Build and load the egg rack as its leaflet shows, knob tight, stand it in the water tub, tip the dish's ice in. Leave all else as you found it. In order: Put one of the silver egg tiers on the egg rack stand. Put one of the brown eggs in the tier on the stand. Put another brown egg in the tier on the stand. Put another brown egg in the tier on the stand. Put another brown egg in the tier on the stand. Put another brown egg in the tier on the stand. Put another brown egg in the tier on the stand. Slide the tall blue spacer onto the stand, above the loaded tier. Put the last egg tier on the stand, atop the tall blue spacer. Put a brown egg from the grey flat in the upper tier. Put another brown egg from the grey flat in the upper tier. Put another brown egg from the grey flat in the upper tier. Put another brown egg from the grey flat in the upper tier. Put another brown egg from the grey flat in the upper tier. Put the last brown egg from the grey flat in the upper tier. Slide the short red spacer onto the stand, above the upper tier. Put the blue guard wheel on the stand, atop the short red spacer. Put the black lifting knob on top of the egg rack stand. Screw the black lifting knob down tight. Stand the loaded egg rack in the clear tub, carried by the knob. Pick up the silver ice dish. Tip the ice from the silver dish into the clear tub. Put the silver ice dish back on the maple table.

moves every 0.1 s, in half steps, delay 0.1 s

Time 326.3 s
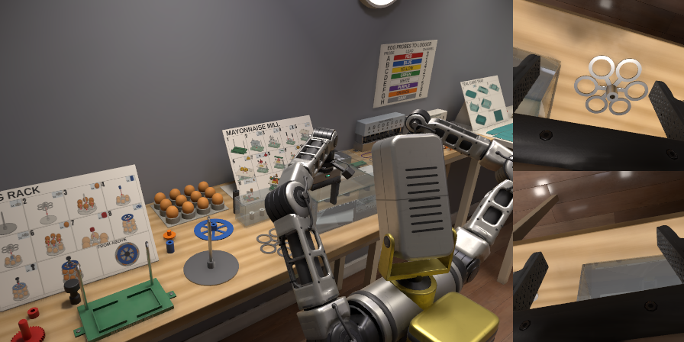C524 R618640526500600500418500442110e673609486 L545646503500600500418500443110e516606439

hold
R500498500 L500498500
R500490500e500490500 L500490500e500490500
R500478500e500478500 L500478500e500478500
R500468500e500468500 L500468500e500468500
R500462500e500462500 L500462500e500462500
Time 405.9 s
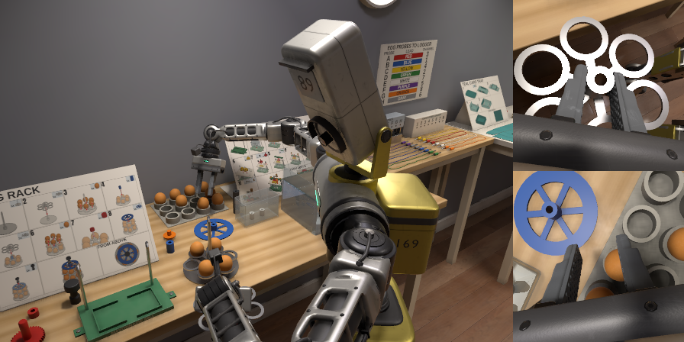C524 R451664561484588456406500534050e528608565 L482661423503570572600500496023e506604319

R495502513500502500500
hold
R500500500
R499502502
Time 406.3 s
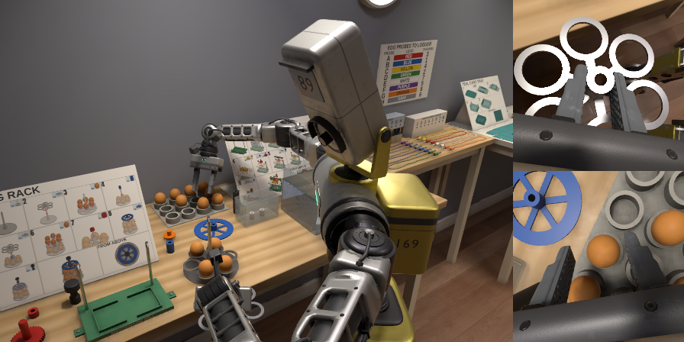C524 R450664564484588456406500535051e527608564 L482661423503570572600501496023e506604319

R500520500
R500542500
R500550500
R500546500
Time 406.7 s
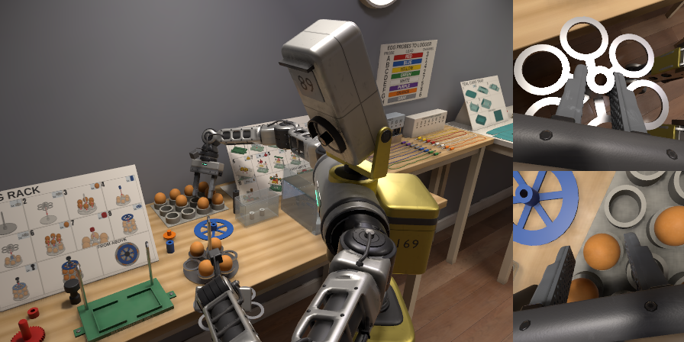C524 R450672565484588456406500535051e526610564 L482661423503570572600500496023e506604319

R500536500
R500524500
R500512500
hold
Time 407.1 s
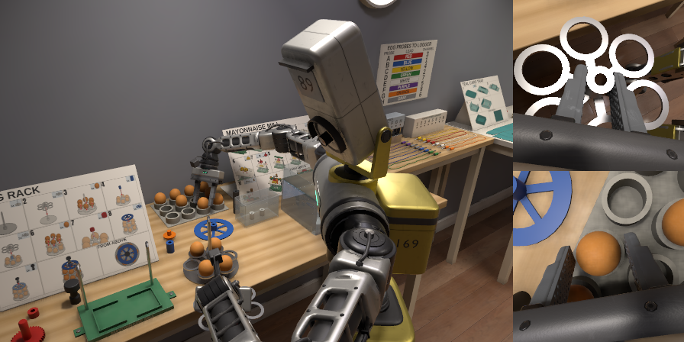C524 R450678565484588456406500535051e524613563 L482661423503570572600500496023e506604319

hold
R500500500500500500496
hold
R500500500500500500496
R500498500500500500496
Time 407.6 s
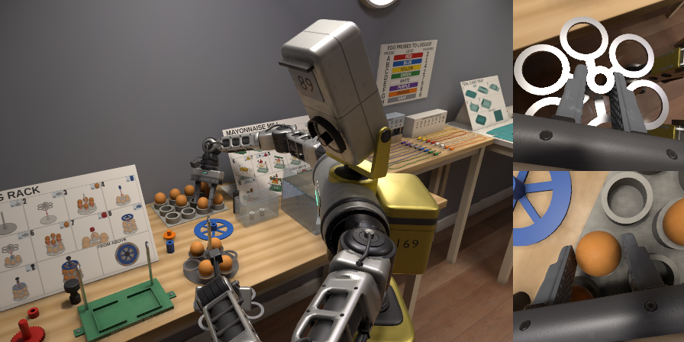C524 R450678565484588456406500535047e524613563 L482661423503570572600500496023e506604319

hold
R500500500500500500496
R500500500500500500496
hold
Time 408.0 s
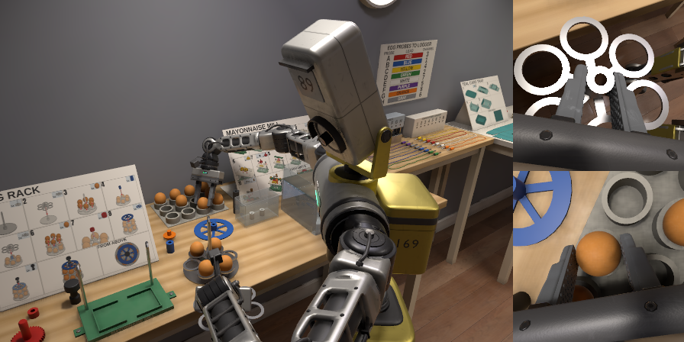C524 R450677565484588456406500535041e525612563 L482661423503570572600500496023e506604319

R500500500500500500496
R500500500500500500496
R500500500500500500505
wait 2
R500464500
R501428498
R505422491502498501500
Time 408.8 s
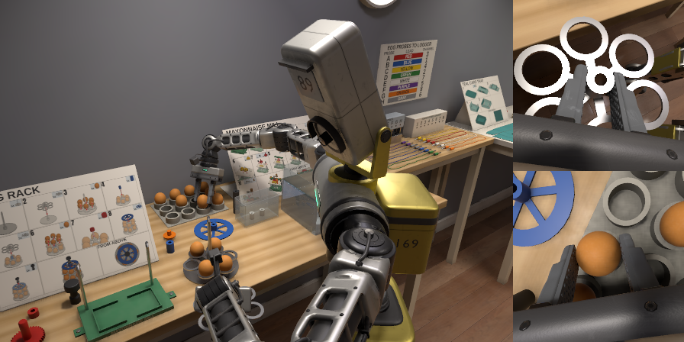C524 R450670564484588456406500535041e526610564 L482661423503570572600500495023e506604319

R509440478500494500500
R519466454498490499500
R530486428498486499500
R537496409500482500500
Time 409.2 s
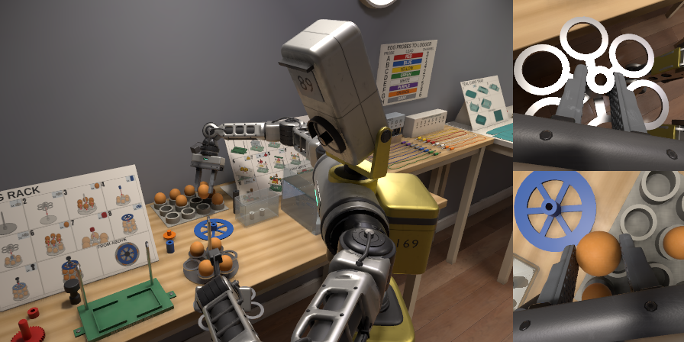C524 R454661555487588455404500528041e532607566 L482661423503570572600500495023e506604319

R542498400500478500500
R543500398498478499500
R541500397498478499500
R542502396498478499500e505494503
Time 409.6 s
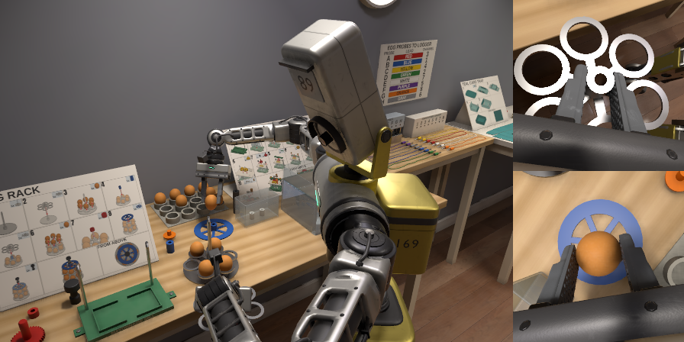C524 R463661533494588454401500512041e538607567 L482661423503570572600500495023e506604319

R542502396500478500500e502494501
R541500397500478500500e494500499
R541502397498478499500e481500497
R537506397498478499500e470504494
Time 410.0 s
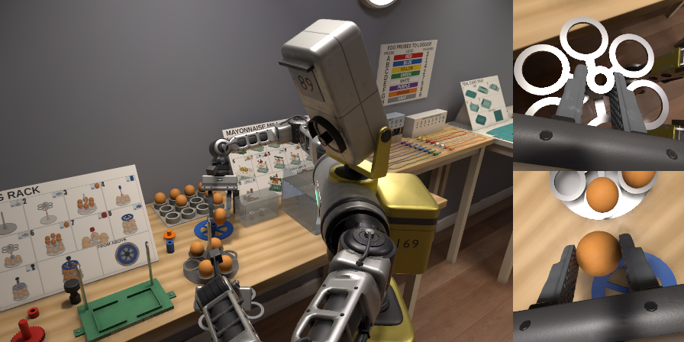C524 R473662510502589454400500496041e536606567 L482661423503570572600501495023e506604319

R534510398498478499500
R526512414500482500500
R516512434500488500500
R507508463498492499500
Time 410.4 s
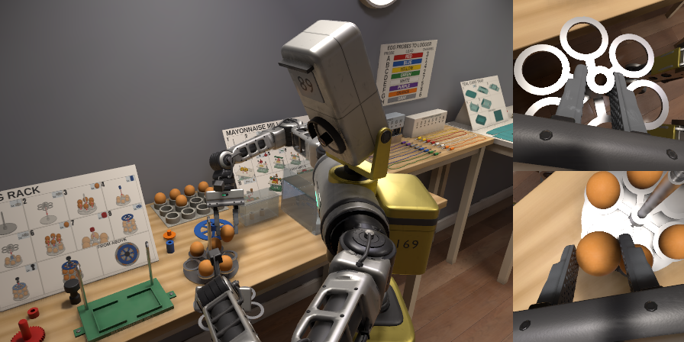C524 R478664491508589454402500482041e527608564 L482661423503570572600500496023e506604318

R502502487
hold
hold
R500524500
R500548500
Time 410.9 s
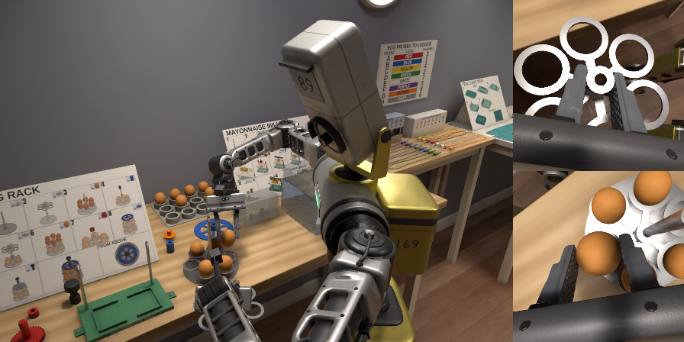C524 R478665489509588454402500481041e526609564 L482661423503570572600501496023e506604318

R503552499
R503542499
R500528500
R499518502
